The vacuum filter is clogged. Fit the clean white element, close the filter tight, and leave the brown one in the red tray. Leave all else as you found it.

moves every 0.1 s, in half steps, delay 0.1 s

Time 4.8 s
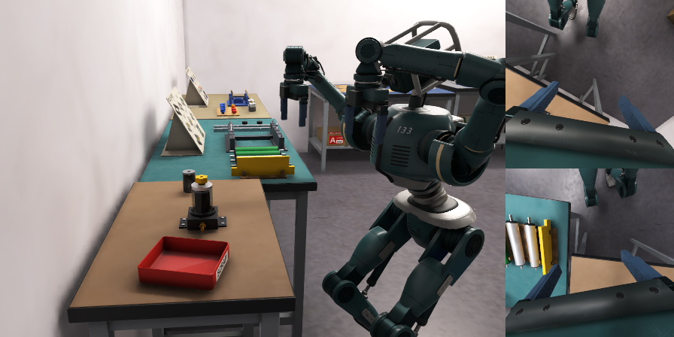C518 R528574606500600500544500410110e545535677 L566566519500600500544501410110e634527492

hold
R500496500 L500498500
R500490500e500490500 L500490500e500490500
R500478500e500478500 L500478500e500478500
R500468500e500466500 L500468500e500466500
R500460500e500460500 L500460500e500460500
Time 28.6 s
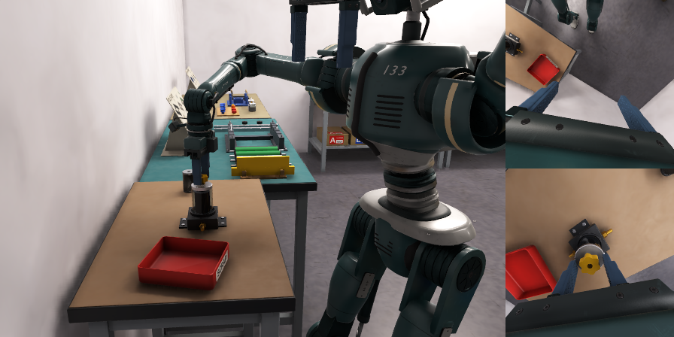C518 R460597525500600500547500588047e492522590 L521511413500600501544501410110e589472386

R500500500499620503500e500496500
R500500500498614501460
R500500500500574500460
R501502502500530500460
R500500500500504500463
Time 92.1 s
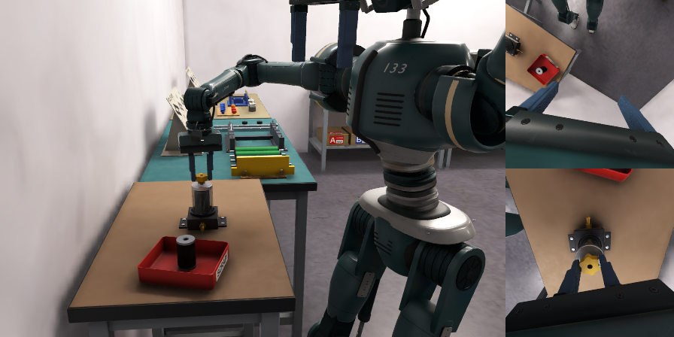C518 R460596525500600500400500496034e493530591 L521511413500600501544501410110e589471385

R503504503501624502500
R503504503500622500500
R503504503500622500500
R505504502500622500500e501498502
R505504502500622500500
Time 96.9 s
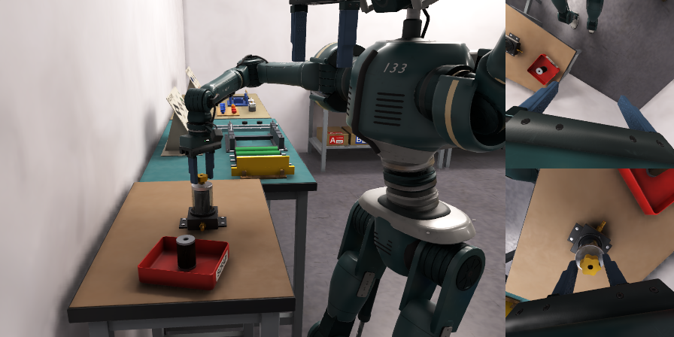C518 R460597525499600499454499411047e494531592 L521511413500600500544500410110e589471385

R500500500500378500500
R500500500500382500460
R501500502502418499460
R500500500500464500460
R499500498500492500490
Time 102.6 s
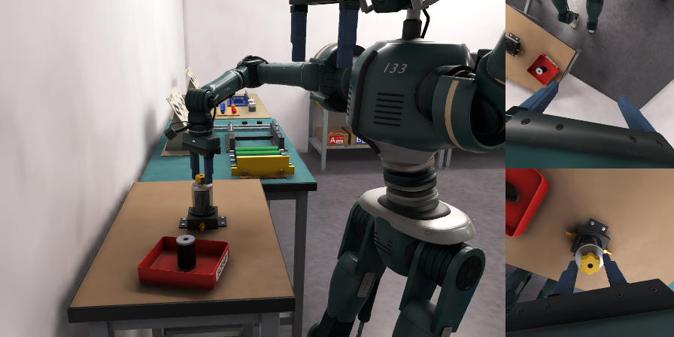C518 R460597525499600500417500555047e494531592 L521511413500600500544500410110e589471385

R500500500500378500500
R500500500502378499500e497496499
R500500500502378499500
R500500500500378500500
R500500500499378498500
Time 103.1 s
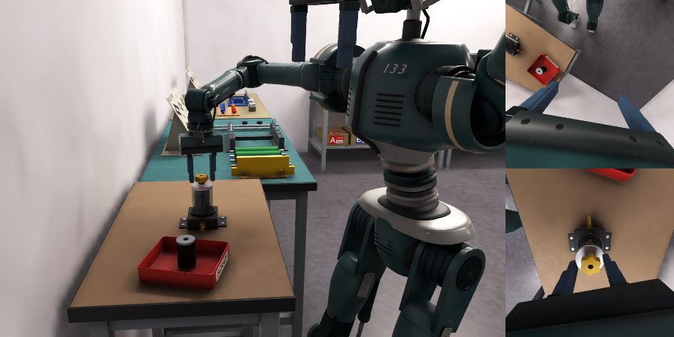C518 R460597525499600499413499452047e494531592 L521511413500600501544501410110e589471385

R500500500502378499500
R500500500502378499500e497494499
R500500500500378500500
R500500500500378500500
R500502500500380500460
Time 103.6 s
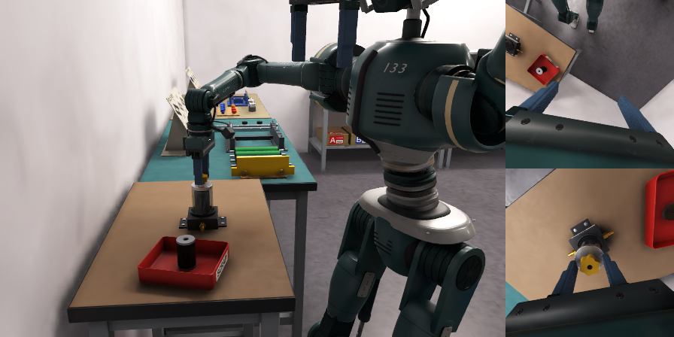C518 R460597525499600499502499400047e494531592 L521511413500600500544500410110e589471385

R500500500502408499460
R500500500502454499460
R500500500500488500464
hold
R499500498500532500500
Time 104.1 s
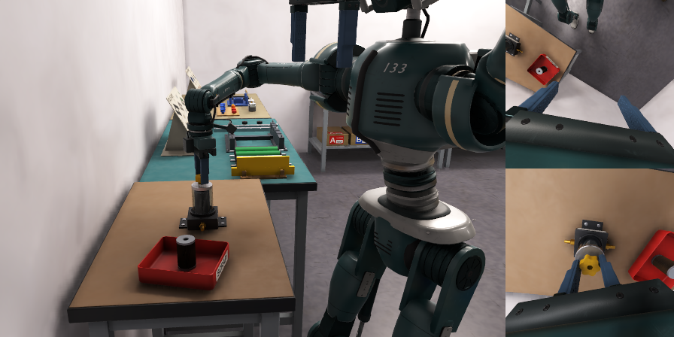C518 R460597526500600500543500410034e494531592 L521511413500600500544500410110e589471385

R499500498500578500500e498496501
R499500498498610501500
R500500500498620501500
R500500500498622501500
R500500500498622501500
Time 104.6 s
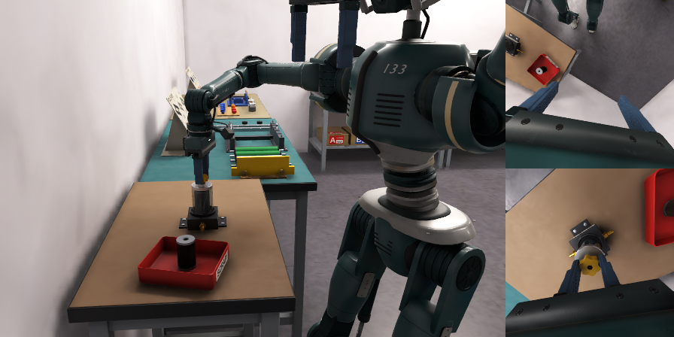C518 R460598525500600500456500410033e493531592 L521511413500600501544501410110e589471386

R500500500498622501500e501496502
R501500502499622503500
R501500502499622503500
R501500502500622500500
R501500504500622500500
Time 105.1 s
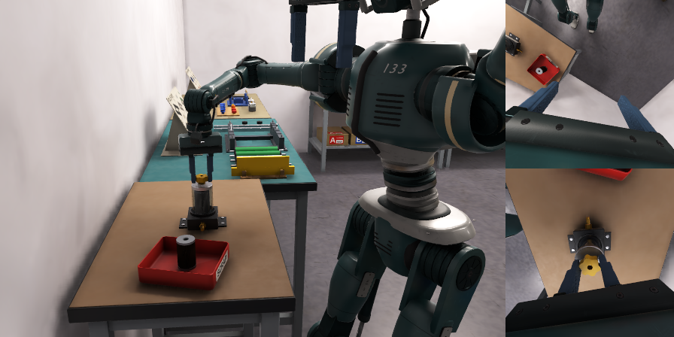C518 R460598525500600500400500498033e493531592 L521511413500600500544500410110e589471385

R503500503501622502500e501494504
R503500503501622502500
R503500503500622500500
R505500502500620500500
R505500502500622500500
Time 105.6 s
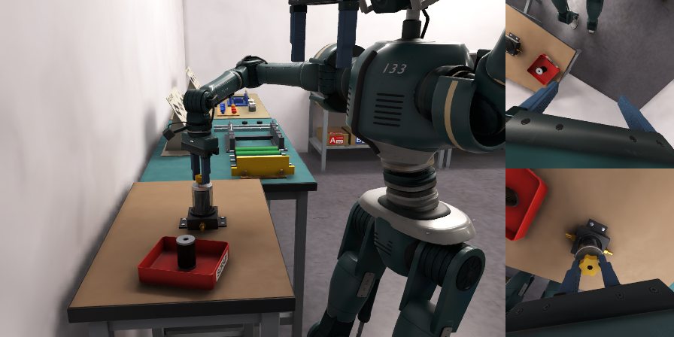C518 R460598525500600499451501587033e493531592 L521511413500600500544500410110e589471386

R505500502500622500500
R506500500500622500500
R506500500500622500500e501498502
R506500500500622500500
R506500498500622500500
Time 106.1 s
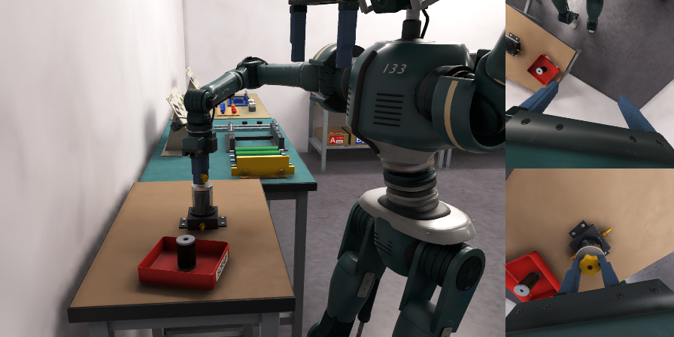C518 R460598526499600500555501584033e493532592 L521511413500600500544500410110e589471386

R506500498500622500500
R506500498498622501500e501496502
R505500496498620501500
R503500497498592501500
R503500497498544501500
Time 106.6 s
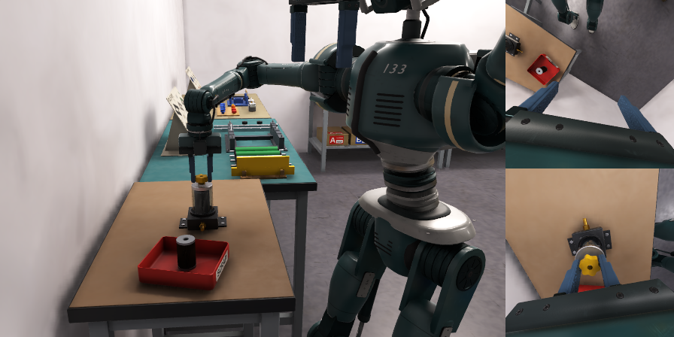C518 R460598526500600500600500497033e493532592 L521511413500600500544500410110e589471386

hold
hold
R500500500500500500500
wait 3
R500500500500500500513
hold
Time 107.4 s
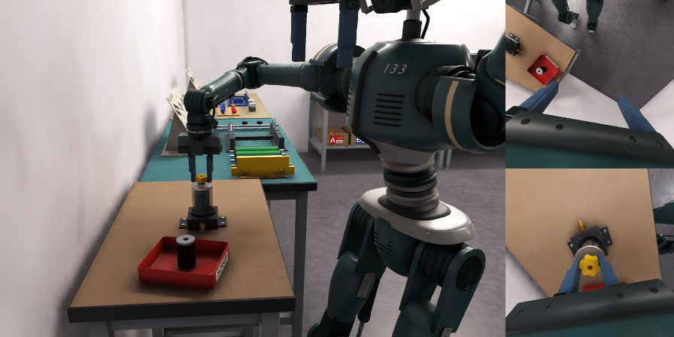C518 R460598526500600500600500491033e493532592 L521511413500600500544500410110e589471386

hold
hold
R500500500500494500500
R501500497498454501500
R503500497498410501500
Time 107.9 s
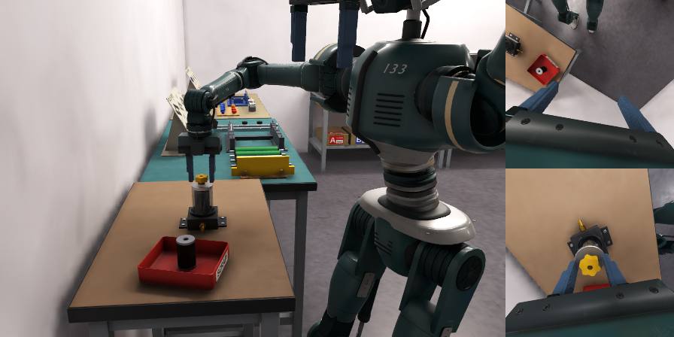C518 R460598526500600500600500496046e493532592 L521511413500600500544500410110e589471386

R501500497500384500500
R500500500502378499500
R500500500502378499500
R500500500500378500500e501496502
R500500500500378500500
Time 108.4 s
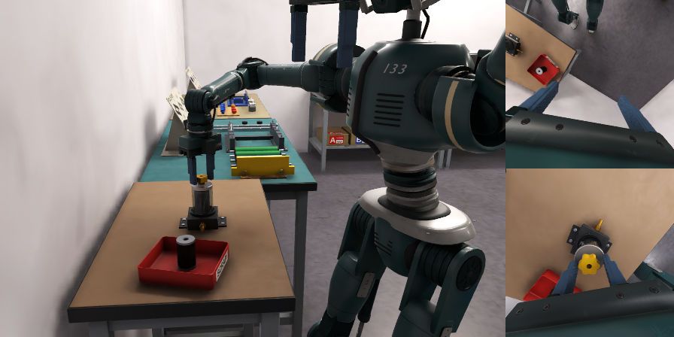C518 R460598525500600500564500577046e493533592 L521511413500600500544500410110e589471386

R500500500500378500500
R500500500500378500500
R500500500500378500500e497494497
R500500500502378499500
R500500500502378499500
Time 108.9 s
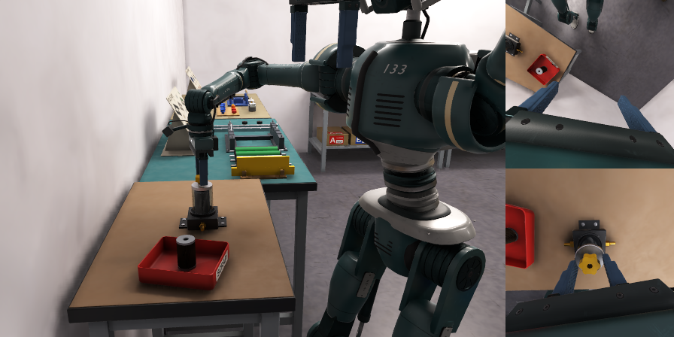C518 R460598525499600499451500587046e493531592 L521511413500600500544500410110e589472386

R500500500500378500500
R500500500499380498500
R500500500500378500500
R500500500500378500500e501496502
R500500500500378500500
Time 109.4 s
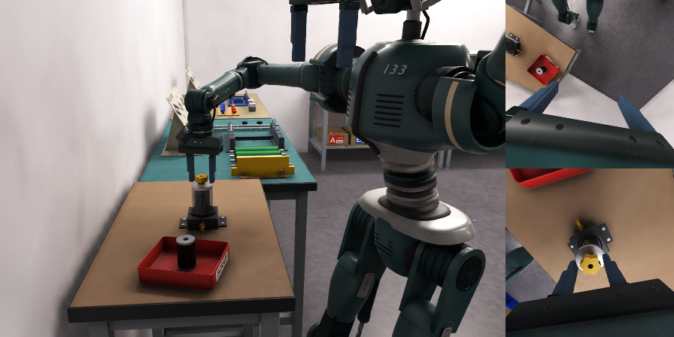C518 R460598525499600499400499497046e494532592 L521511413500600500544500410110e589472386

R500500500502378499500
R500500500502378499500
R500500500500378500500
R500500500500380500500e501496502
R500500500500378500500
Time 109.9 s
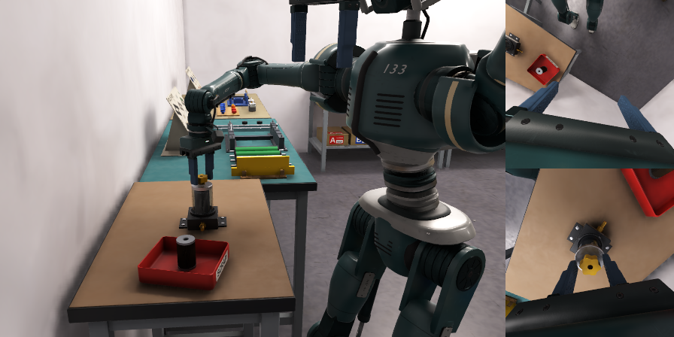C518 R460598525500600500447499415046e494532592 L521511413500600500544500410110e589471386

R500500500502378499500
R500500500502384499460
R500500500502422499460
R500500500500466500460
R500500500500494500464
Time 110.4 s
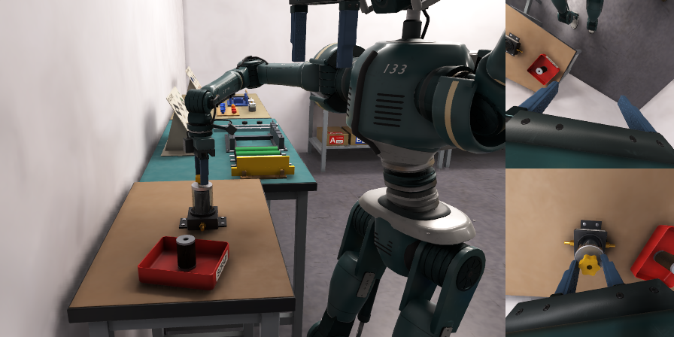C518 R460598525500600500543500410034e493532592 L521511413500600500544500410110e589471386

R499500498500506500500
R499500498500544500500e498492501
R499500498498590501500
R500500500498616501500
R500500500498622501500
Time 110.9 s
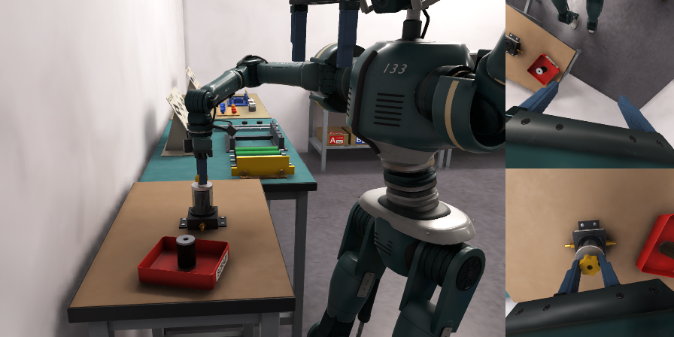C518 R460598525500600500503500400033e493531592 L521511413500600500544500410110e589471386

R500500500498622501500
R500500500498622501500
R500500500498622501500e501496502
R501500502499622503500
R501500502499622503500
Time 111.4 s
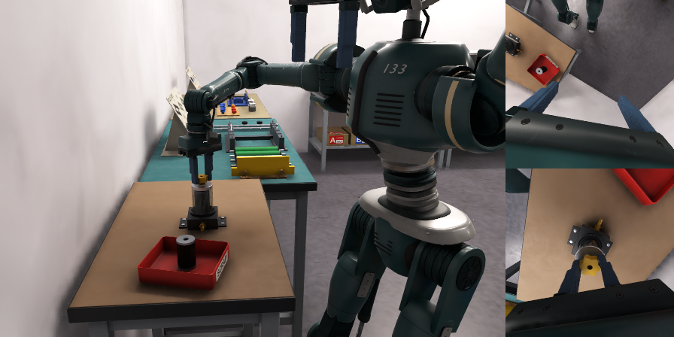C518 R460598525500600500418500442033e493531592 L521511413500600500544500410110e589471385

R501500502499622503500
R501500502499622503500
R503500503501622502500
R503500503501622502500e501496502
R503500503500622500500
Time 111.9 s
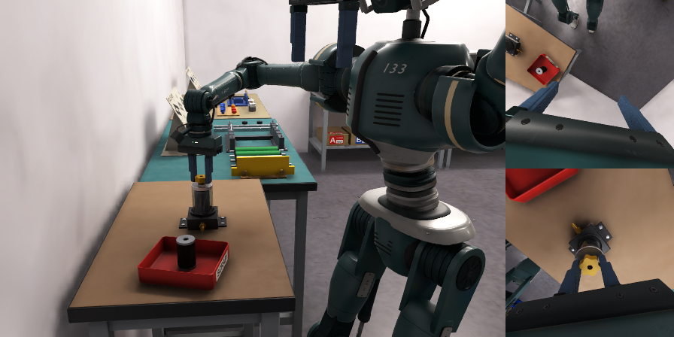C518 R460598525500600499416500555033e493532592 L521511413500600500544500410110e589471385

R505500502500622500500
R505500502500622500500
R504500501500622500500
R504500501500622500500e501498502
R506500500500622500500
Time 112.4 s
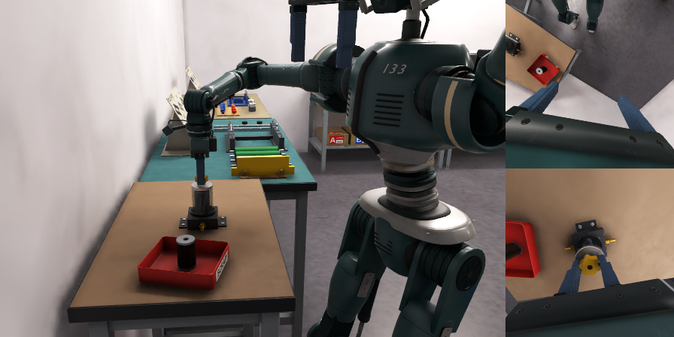C518 R460598525500600499499501600033e493532592 L521511413500600500544500410110e589471386

R506500500500622500500
R506500498500622500500
R506500498500622500500
R504500499498622501500e500498500
R503500497498616501500
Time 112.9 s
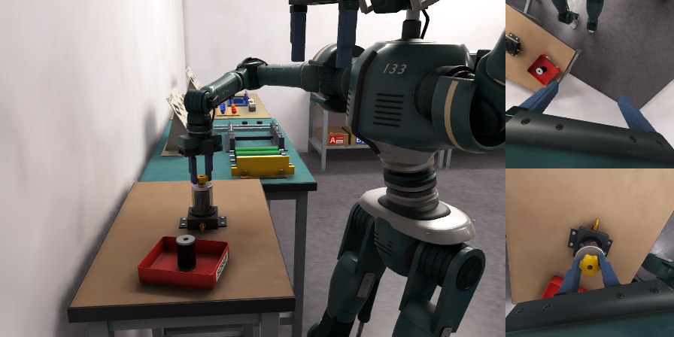C518 R460598526500600500593500537033e493533592 L521511413500600500544500410110e589471386

R503500497498578501500
R503500497498534501500
hold
hold
R500500500500500500500
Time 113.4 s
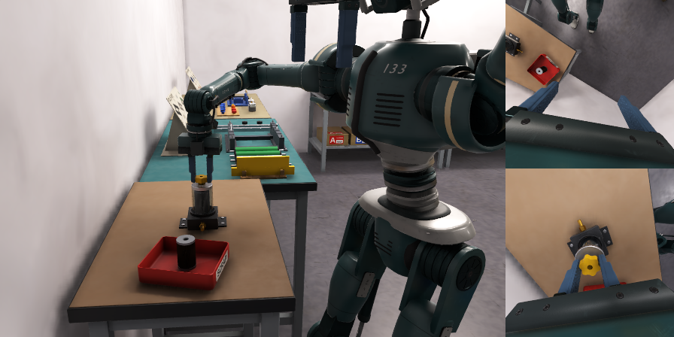C518 R460598526500600500600500491033e493532592 L521511413500600500544500410110e589471386

hold
hold
hold
R500500500500500500513
hold
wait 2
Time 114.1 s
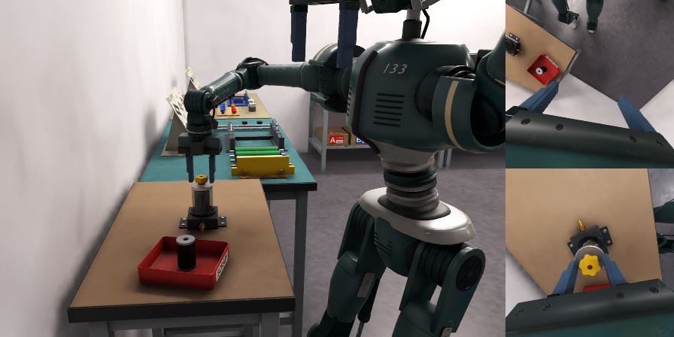C518 R460598526500600500600500491046e493533592 L521511413500600500544500410110e589471386

R500500500500498500500
R501500497498462501500
R501500497498416501500
R502500499500388500500
R502500499502380499500
R500500500500378500500
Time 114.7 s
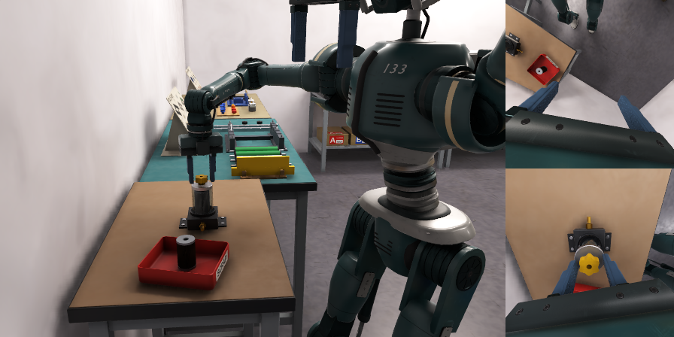C518 R460598525500600499588500548046e494533592 L521511413500600500544500410110e589471386

R500500500500376500500e501496502
R500500500500378500500
R499500498500378500500
R500500500500378500500
R500500500500378500500
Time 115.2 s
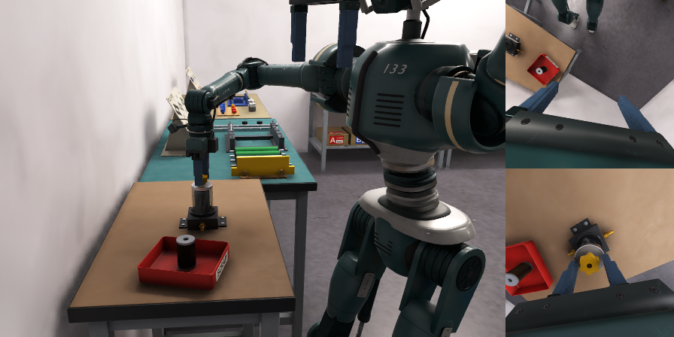C518 R460598525500600499508501600046e494533592 L521511413500600500544500410110e589471386

R500500500502378499500e497494499
R500500500502378499500
R500500500500378500500
R500500500500378500500
R500500500500378500500
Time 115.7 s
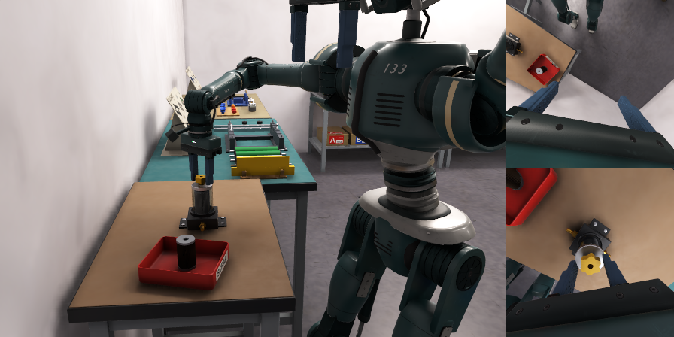C518 R460598525500600500415500553046e493532592 L521511413500600500544500410110e589471386

R500500500500378500500e501496502
R500500500500378500500
R500500500500378500500
R500500500502378499500
R500500500502378499500
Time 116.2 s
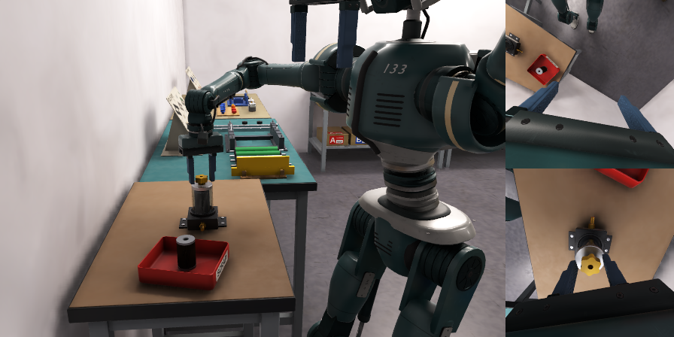C518 R460598525499600499420499440046e494532592 L521511413500600500544500410110e589471386

R500500500500378500500e497492497
R500500500500378500500
R500498500500380500500
R500500500502380499460
R500500500502412499460
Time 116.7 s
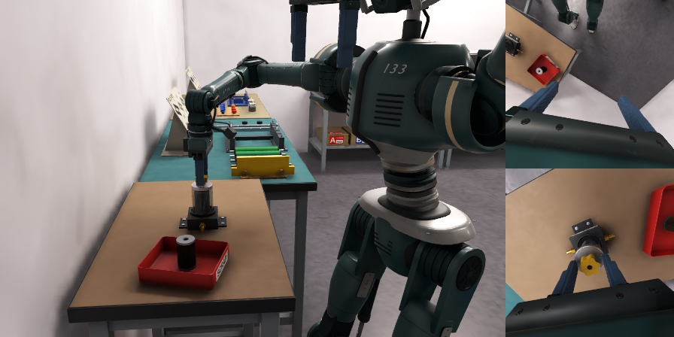C518 R460598525499600499515499401046e494531592 L521511413500600500544500410110e589471386

R500500500502460499460
R500500500500490500465
R500500500500500500500
R500500500500532500500
R500500500500574500500
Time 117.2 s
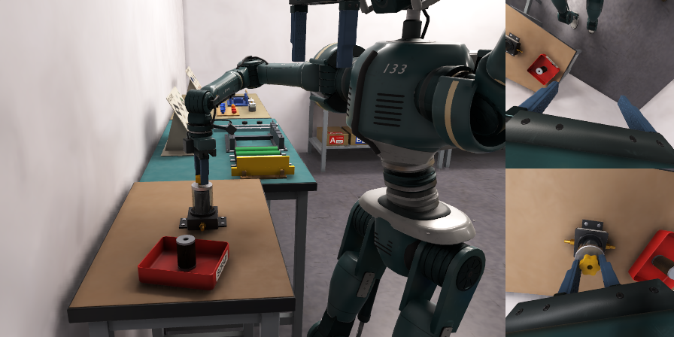C518 R460598525499600500541500409033e493532592 L521511413500600500544500410110e589471386

R500500500500602500500
R500500500498610501500
R500500500498610501500e500498500
R500500500498610501500
R500500500498610501500
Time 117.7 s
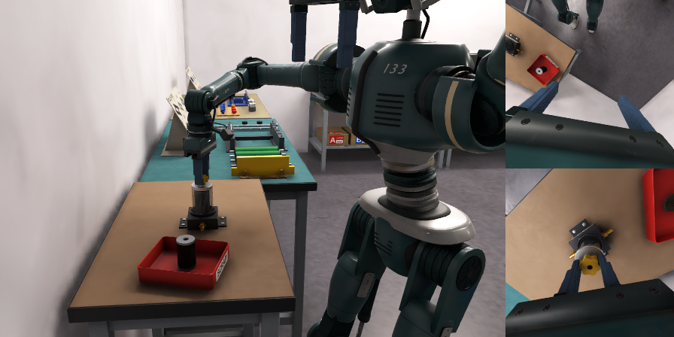C518 R460598525500600500463500407033e493532592 L521511413500600500544500410110e589471386

R500500500498610501500
R501500502498610501500e500496500
R501500502498610501500
R501500502501610502500
R503500501501610502500
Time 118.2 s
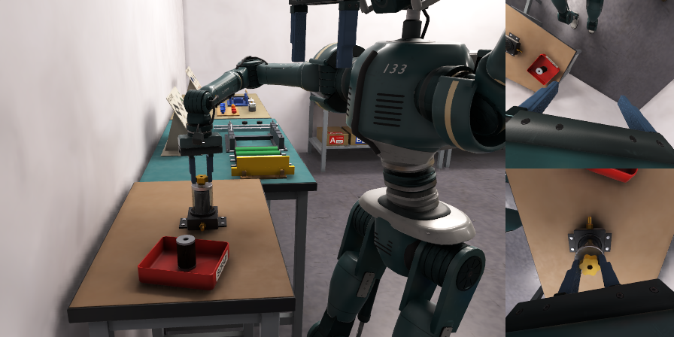C518 R460598525500600499401500490033e493532592 L521511413500600501544500410110e589471386

R503500501501610502500
R503500501498610501500
R503500501499612503500
R503502501501610502500e501496502
R504502501500610500500
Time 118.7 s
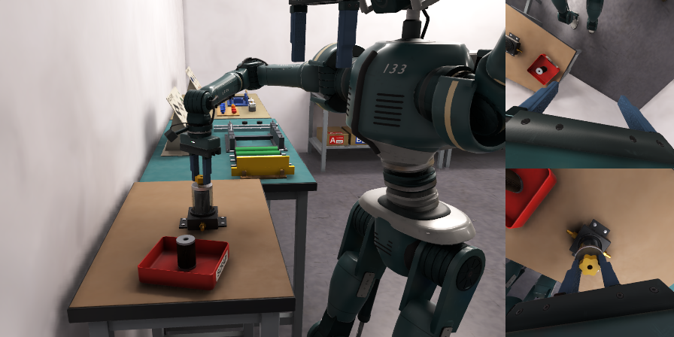C518 R460598525499600499437500577033e494532592 L521511413500600500544500410110e589471386

R504502501500610500500
R504502501500594500500
R504502501500574500500
R504500501500562500500
R504500501499560498500
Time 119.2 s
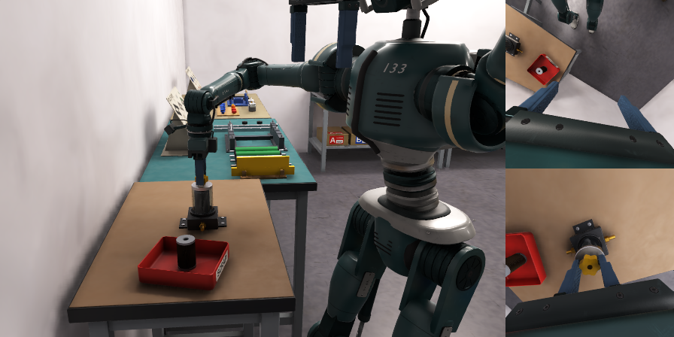C518 R460598525499600499514501599033e494533592 L521511413500600500544500410110e589471385

R504500499499558498500
R504500499500558500500e497494499
R504500499500558500500
R504500499500558500500
R504500499499560498500
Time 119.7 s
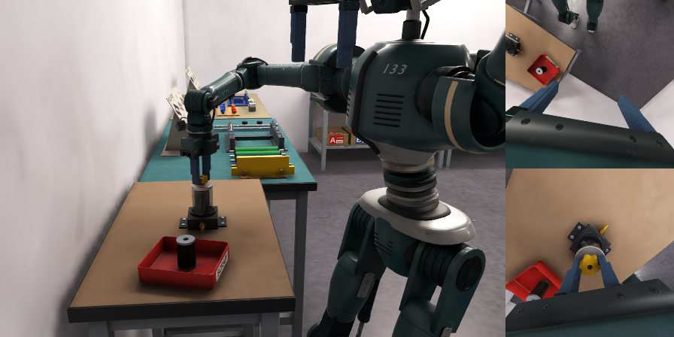C518 R460598526499600500561500579033e493532592 L521511413500600501544500410110e589472386

R504500499497560499500
R504500499498544501500
R504500499500522500500
hold
hold
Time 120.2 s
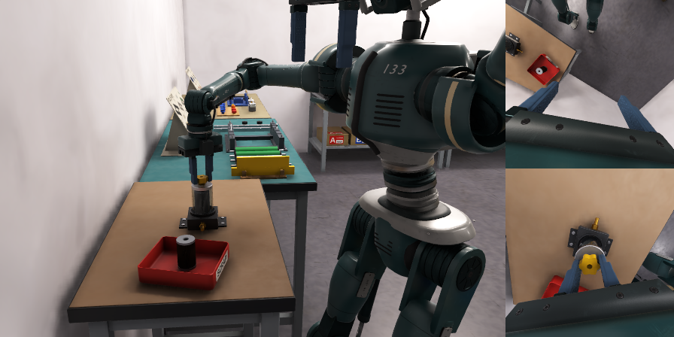C518 R460598525499600500584501554033e494533592 L521511413500600500544500410110e589472386

R502500499500504500519
hold
hold
hold
R500494500499500498518
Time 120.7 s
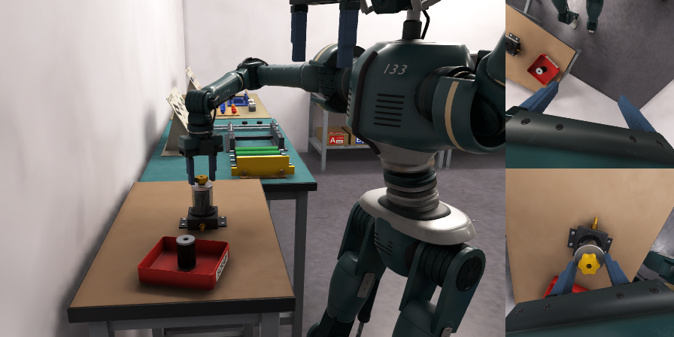C518 R460598525499600500585501553052e494533592 L521511413500600500544500410110e589472386

R500476500
R503454501500500500500
R511432502
R528422503
R554432505
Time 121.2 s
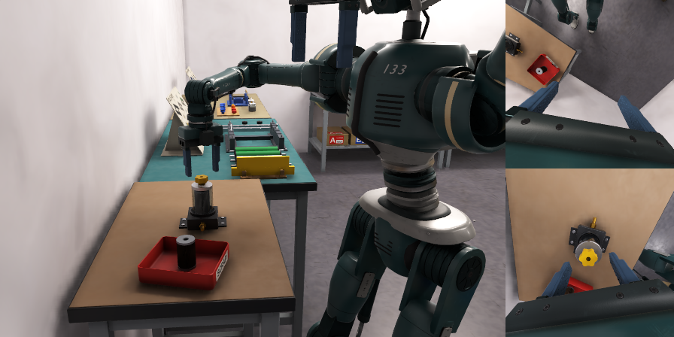C518 R461590525500600500585501553070e494531593 L521511413500600500544500410110e589472386

R578448505
R587460508
R583468508
R565478505
R544488504
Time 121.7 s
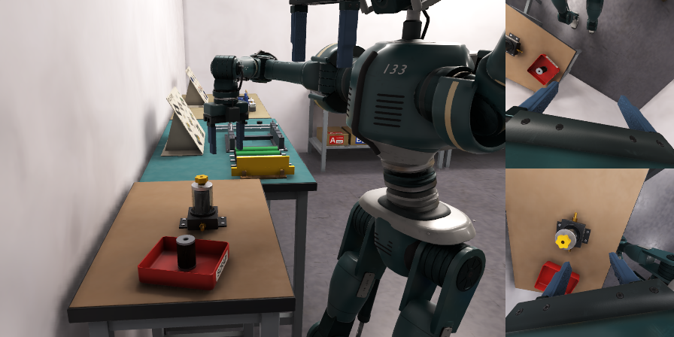C518 R481575528499600500585501553070e502528600 L521511413500600500544500410110e589472386

R520494502
R506498500
hold
hold
hold
